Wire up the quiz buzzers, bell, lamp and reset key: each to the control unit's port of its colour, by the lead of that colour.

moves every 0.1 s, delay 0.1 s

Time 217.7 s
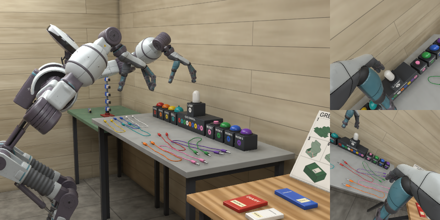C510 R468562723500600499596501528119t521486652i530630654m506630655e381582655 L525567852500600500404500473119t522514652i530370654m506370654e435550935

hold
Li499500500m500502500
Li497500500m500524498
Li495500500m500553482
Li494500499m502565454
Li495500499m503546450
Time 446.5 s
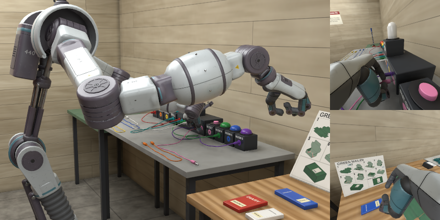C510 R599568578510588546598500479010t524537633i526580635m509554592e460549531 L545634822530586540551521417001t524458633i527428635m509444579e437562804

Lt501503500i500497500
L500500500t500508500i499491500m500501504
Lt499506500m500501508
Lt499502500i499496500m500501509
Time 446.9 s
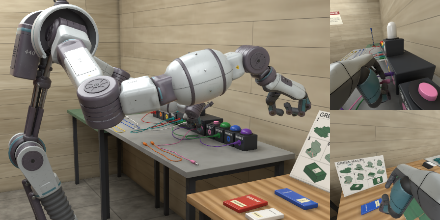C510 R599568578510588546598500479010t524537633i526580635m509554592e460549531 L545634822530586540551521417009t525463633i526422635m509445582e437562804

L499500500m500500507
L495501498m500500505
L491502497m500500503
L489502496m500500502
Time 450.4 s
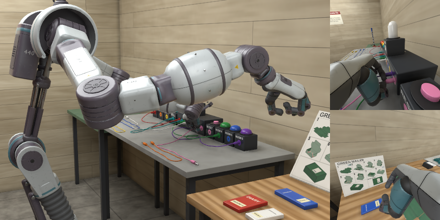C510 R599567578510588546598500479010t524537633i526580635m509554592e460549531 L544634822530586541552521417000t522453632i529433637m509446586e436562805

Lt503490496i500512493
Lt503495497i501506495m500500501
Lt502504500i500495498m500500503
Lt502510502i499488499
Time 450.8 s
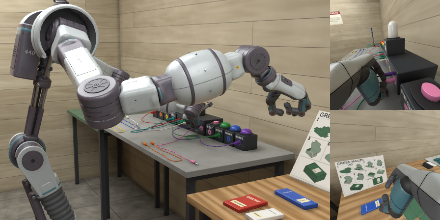C510 R599568578510588546598500479010t524537633i526580635m509554592e460549531 L544635822530586541552521417000t523453632i527433636m509446587e436562805

L500500500t501510502i498487500m500500503
Lt501508501m500500504
Lt500502500i499495501
hold
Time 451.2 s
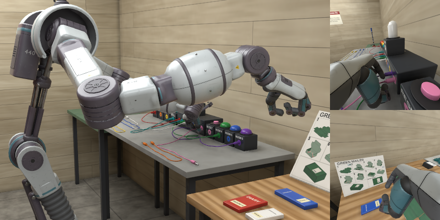C510 R599568578510588546598500479010t524537633i526580635m509554592e460549531 L544635822530586541551521417010t524464633i526421635m509446592e436562805

L500499500
L498493498
L496486495
L492481492499500500500i500501500
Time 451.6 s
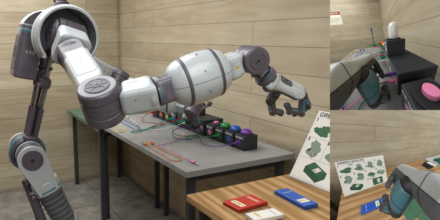C510 R600568578510588546598500479010t524537633i526580635m509554592e460549531 L543633822530586541551521417010t524463633i526419636m509446593e436562805

L486481489498500499500e489493514
L480481487497500498500e484493518
L477481486497500498500
L479485488497500499500
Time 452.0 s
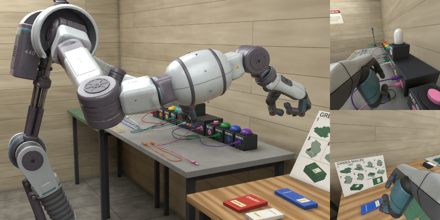C510 R599568578510588546598500479010t524537633i526580635m509554592e460549532 L536624816532587538551517416010t524463633i526420635m509446593e429559813

L484489491
L492494495499500500500
hold
hold
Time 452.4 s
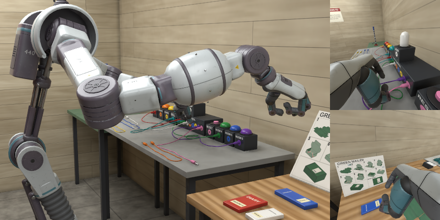C510 R599568578510588546598500479010t524537633i526580635m509554592e460549531 L531621813533587536551515416010t524463633i526420635m509446593e426559815

hold
L499499492499504500500
L498498482499508500500
L496497471499513499500e493497507
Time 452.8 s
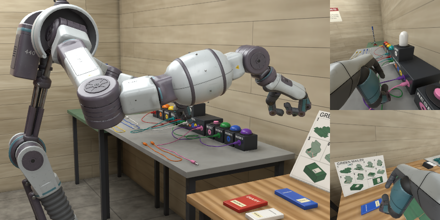C510 R600568578510588546598500479010t524537633i526580635m509554592e460549531 L531621811534588534548515414010t524463633i526420635m509446593e425559816

L496496464499516499500e492496508
L496496460498518499500e492496507
L497496459498519500500e493497506
L497495459498519500500e494496506
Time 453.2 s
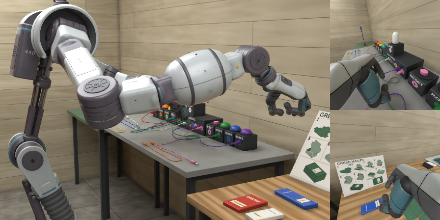C510 R599567578510588546598500479010t524537633i526580635m509554592e460549532 L530619793543588522524513404010t524463633i526420635m509446593e422558819

L496496459497519500500e495497505
L497495459497519500500e495496505
L497496459498519500500e497496504
L497496459498519500500e499496503
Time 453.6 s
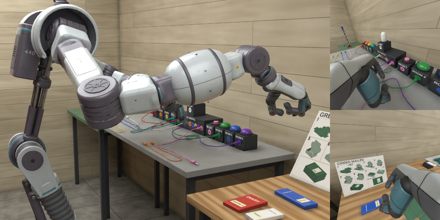C510 R599568578510588546598500479010t524537633i526580635m509554592e460549532 L529617776547588508497510401010t524463633i526420635m509446593e420556821

L497496459498519500500e499496503
L498495459497519500500e500496502
L498495459497519501500e501495501
L498496459498519501500e502496501
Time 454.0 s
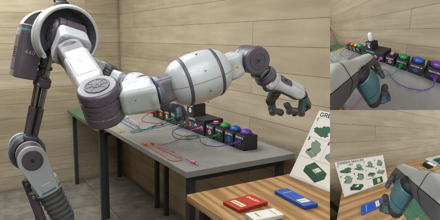C510 R599568578510588546598500479010t524537633i526580635m509554592e460549531 L528615760547588495474508404010t524463633i526420635m509446593e420555821

L498497459498519501500e503496500
L498498459498519501500e504496499
L498498459497519501500e505496499
L499500458497519501500e507496498
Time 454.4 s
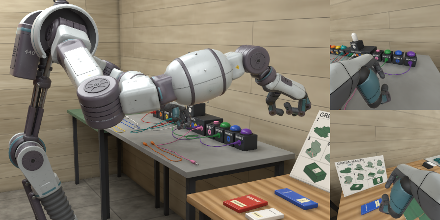C510 R600567578510588546598500479010t524537633i526580635m509554592e460549531 L527614740541589479446505416010t524463633i526420635m509446593e423553821

L499503459498519501500e508498496
L499504459498519501500e509498495
L498507459498519501500e510499494
L499509459498518501500e511500493
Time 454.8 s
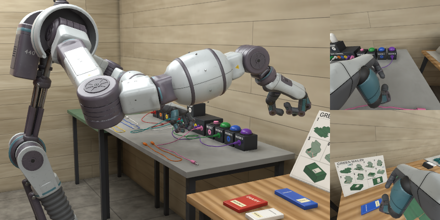C510 R599568578510588546598500479010t524537633i526580635m509554592e460549531 L526615724534589468428503431010t524463633i526420635m509446593e426552819

L500509463498517501500e511500492
L500508470498514501500e509499493
L500507480499510501500
L500503490
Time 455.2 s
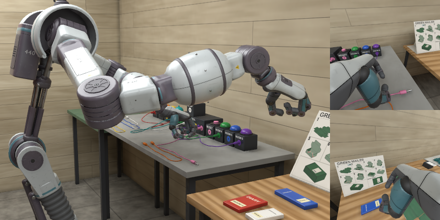C510 R600567578510588546598500479010t524537633i526580635m509554592e460549531 L525619709524589460414501450010t524463633i526420635m509446593e431552815

hold
hold
hold
Le496507500
Le489519498
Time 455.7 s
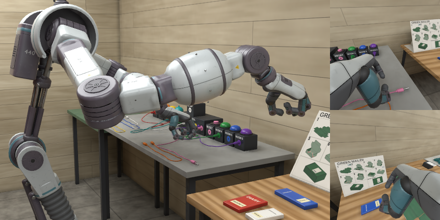C510 R599568578510588546598500479010t524537633i526580635m509554592e460549531 L525619708523588460413500451010t524463633i526420635m509446593e431552815

Le483529495
L500500500500500500500e481533493
Le481533492
Le481533490
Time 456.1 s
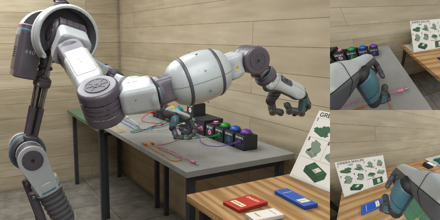C510 R599568578510588546598500479010t524537633i526580635m509554592e460549531 L525619708523589459413500451010t524463633i526420635m509446593e424565812

Le481532489
L500501500e481532487
Le481532485
Le481530483
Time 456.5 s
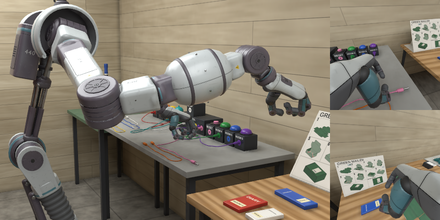C510 R599568578510588546598500479010t524537633i526580635m509554592e460549532 L525619708523589459413500451010t524463633i526420635m509446593e416578807

Le481530481
Le482530480
Le482529479
Le483528477
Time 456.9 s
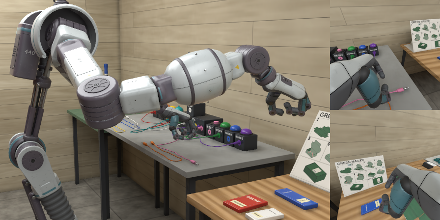C510 R599568578510588546598500479010t524537633i526580635m509554592e460549531 L525619708523588459413500451010t524463633i526420635m509446593e411587801

Le483527475
L499501499e483527473
Le483526471
Le485524471
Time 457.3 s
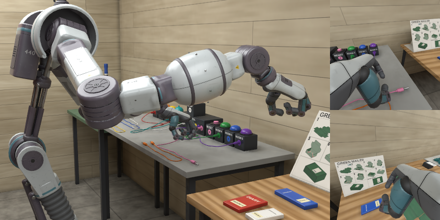C510 R599568578510588546598500479010t524537633i526580635m509554592e460549531 L525619708523588459413500451010t524463633i526420635m509446593e404599791

L500501500e490516480
Le496507491
hold
hold
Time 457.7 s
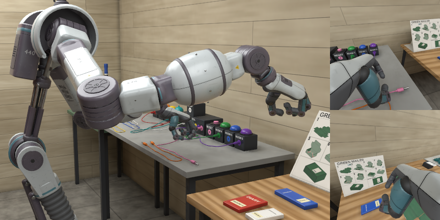C510 R599568578510588546598500479010t524537633i526580635m509554592e460549531 L525619708523588459413500451010t524463633i526420635m509446593e399605783

hold
L500501498
L503504490500500501500
L508509481499498501500
L512517472499497502500
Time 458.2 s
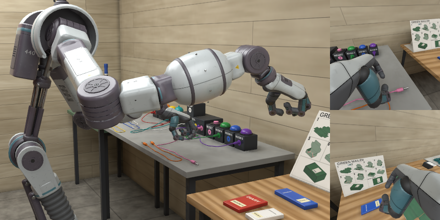C510 R599567578510588546598500479010t524537633i526580635m509554592e460549531 L526620706523588459413500451010t524463633i526420635m509446593e400606782

L513526468499497502500
L510534475500497501500e505509475
L505538487500498500500e497507486
L501533497
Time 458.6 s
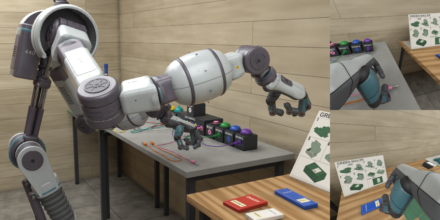C510 R600568578510588546598500479010t524537633i526580635m509554592e460549531 L531630695522588459415497447010t524463633i526420635m509446593e404610770

L500524500
L499518500
L499515500500500500500
L500509500
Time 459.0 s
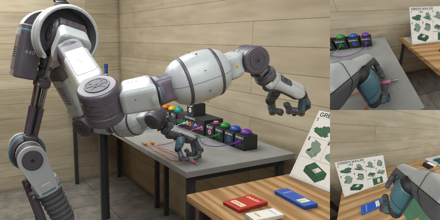C510 R599567578510588546598500479010t524537633i526580635m509554592e460549532 L531642694522588459415497447010t524463633i526420635m509446593e401612768

hold
Li500501500
Lt500496500i501505500
hold
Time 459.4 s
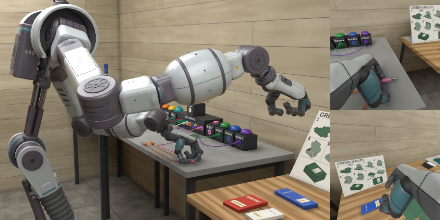C510 R599568578510588546598500479010t524537633i526580635m509554592e460549531 L531643694523588459415497447009t524463633i526421635m509446593e401612768

hold
Lt499498500i500504500
Li500504501
Lt499498501i500504501
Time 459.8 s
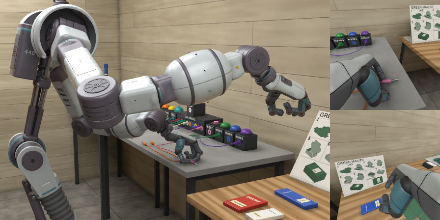C510 R599568578510588546598500479010t524537633i526580635m509554592e460549531 L531643694523588459415497447002t525459633i527427635m509446593e401612768

Lt500501500i500499500
Lt500498499i500502499m500500499
Lt500495497i501505497m500501496
Lt500492497i501507497
L500496500m500500496
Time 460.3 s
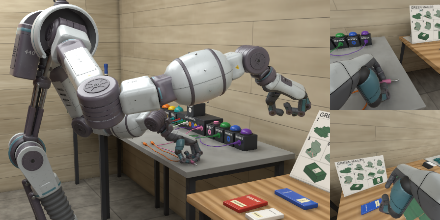C510 R599568578510588546598500479010t524537633i526580635m509554592e460549531 L531643694523588459415497447000t525458632i527429634m509446590e401612768

L500489500t500492497i501507497m500500496
L500479500t501494498i501507498m500500496e506496504
L500472500501500499500t501496499i501504499m500500496e508494505
L500466500t500497499i500503499m500500496e510494505
